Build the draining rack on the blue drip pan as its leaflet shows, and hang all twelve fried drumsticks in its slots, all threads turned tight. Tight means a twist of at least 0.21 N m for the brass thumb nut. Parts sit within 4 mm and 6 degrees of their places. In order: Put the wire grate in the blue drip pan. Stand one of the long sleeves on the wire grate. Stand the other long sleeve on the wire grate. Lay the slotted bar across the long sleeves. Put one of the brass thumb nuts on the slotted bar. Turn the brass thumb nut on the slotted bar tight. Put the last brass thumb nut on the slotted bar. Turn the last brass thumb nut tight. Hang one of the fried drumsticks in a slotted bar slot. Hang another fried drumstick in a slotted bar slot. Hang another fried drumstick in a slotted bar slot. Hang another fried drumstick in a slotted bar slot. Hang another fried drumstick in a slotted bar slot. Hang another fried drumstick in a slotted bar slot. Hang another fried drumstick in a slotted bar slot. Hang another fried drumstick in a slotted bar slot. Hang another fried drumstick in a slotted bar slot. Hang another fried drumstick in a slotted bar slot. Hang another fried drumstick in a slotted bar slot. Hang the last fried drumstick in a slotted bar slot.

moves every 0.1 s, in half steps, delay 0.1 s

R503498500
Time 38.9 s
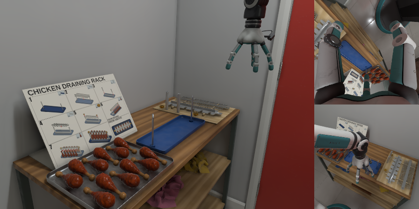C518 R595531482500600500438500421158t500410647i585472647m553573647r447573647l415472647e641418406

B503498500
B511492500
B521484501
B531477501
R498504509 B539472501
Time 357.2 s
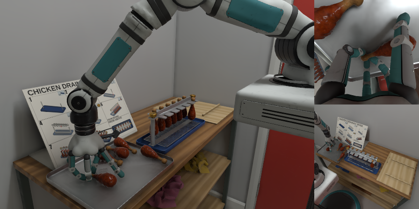C518 R448608402500600500465500406019t500482645i599468640m510514644r490514645l395466636e520471404

R509426494t500499500i504499497m501501501r500499500
R516412492t500501500i504499497
R520404490i504498497
R524404491l499500499
R538404503500504500500t500502499m499499500r500497500
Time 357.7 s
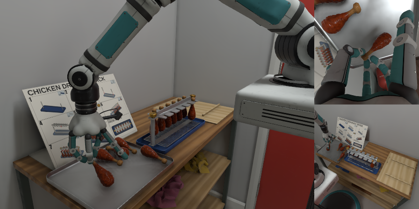C518 R451587400500600500465500406020t500482646i604466637m510515645r490514646l398466638e529454403

R555412516500508500500t500502499r501497499l500501500
R577440540500510500500l502501501
R594472558498514499500m499499499r502499499l503501502
R600490567500516497500t500499502i507498493m500500502r501500502l490496491
R599494568501516498500t500501502m499498502r501499502
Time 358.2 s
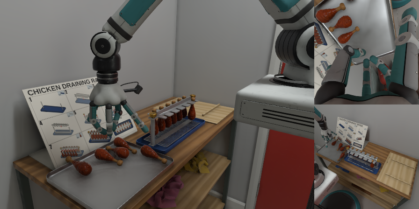C518 R470571410499600499456499410016t500484645i606465636m509513645r491512645l399467639e546437409

R599494568500518500500t500502501r501498501
R597494570500520500500t500504500m497496500r503496500
R593494572501520498500t500505500m496495500r503496500
R561496548501514498500t500504500m496495499r503496500
R522496517t500505500m496495499r504496499
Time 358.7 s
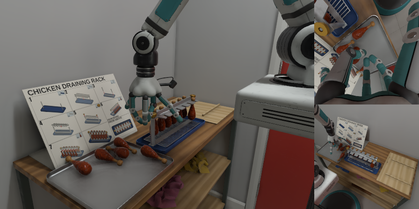C518 R495570429499600499441499419008t500487647i612463629m507510648r493509647l388463629e559428416

R503498500t500505500m495494501r505494502
Rt500505500m495494501
Rt500505500
Rt500502499i500500501m494494498r506495497
R503498500500510500500t500500499m496497498r504498498
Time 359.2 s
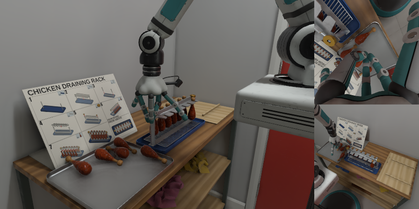C518 R496570430500600500441500420000t500493647i613463629m506505651r494504651l388463629e559428415

R500500500500524500500t500494499m500503498r499506500
R498500499500544500500t500489500i499500500m504510498r496510498
R497500498500562500500t500489500m505512498r495512496
R496502499500572500500t500492500m506511500r498506496
R494504498500576500500i504499497m504506499r496507499
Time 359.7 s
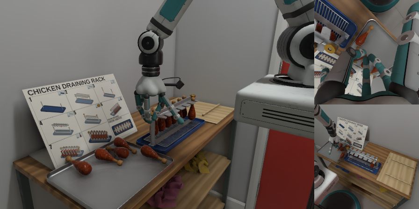C518 R495570430500600500415500448016t500482647i610464632m509513648r492511647l388463629e558429415

R492506497499580502500i504499496m502502498r497504500
R488508496499580502500
R485510496500580500500i501500499
R481514496500580500500
R473520492500580500500
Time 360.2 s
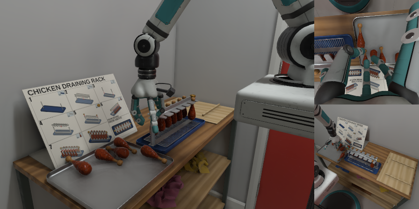C518 R490574428500600500404500528024t500480646i613463629m512516646r488516647l388463629e553432416

R463528490500582500500
R452536487500582500500
R444542485500580500500
R445540487500580503500
R454530488500580503500
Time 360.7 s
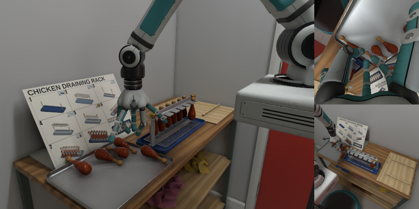C518 R478583425501600500445501583024t500480646i613464629m512516646r488516647l388463629e540442415

R464518491499580502500
R472510494499580502500
R476514495502576501500
R478524496502570501500
R487536498500550500500
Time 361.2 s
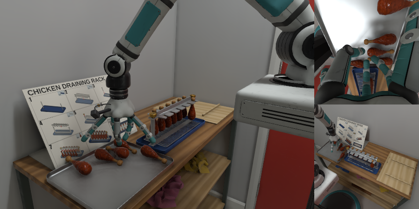C518 R469589423500600500516500599024t500480646i613464629m512516646r488516647l388463629e533449414

R496542499499524502500
R500532500
hold
hold
R504498501500500500500
